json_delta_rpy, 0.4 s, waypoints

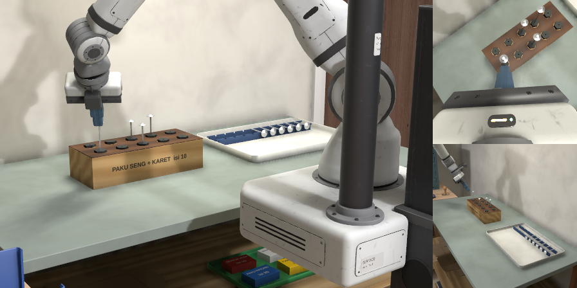R 560 272 155, 48 -30 -82, -53 -85 0, 0. Base. Camera -813 948 506, 78 -56 -26, -58 -81 0

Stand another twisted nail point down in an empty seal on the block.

{"arm": {"position": {"x": 11.1, "y": -6.8, "z": 11.7}, "rotation": {"roll": 8.8, "pitch": 14.5, "yaw": 1.1}}, "base": {"forward": 0.1, "left": 0.0, "turn_left": 0.0}}
